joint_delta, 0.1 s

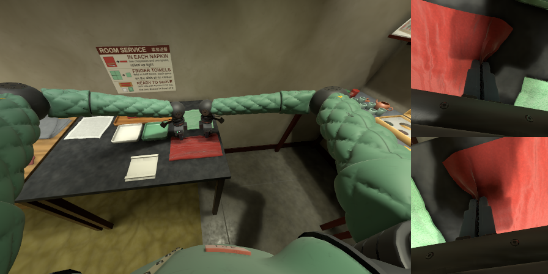R joints 82 36 -101 102 80 -75 -21, 744 -86 813, 0 0 -100, -100 0 0, 2. L joints 90 31 -112 102 85 -68 -19, 743 74 813, 1 -1 -100, 100 -1 1, 2. Torso joints 675. Base. Head -7 46. Camera 140 0 1436, 69 -9 -72, -12 -99 1

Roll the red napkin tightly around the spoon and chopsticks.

R502501501504502497502503 L503499501502505492501503 B500500500 E500500
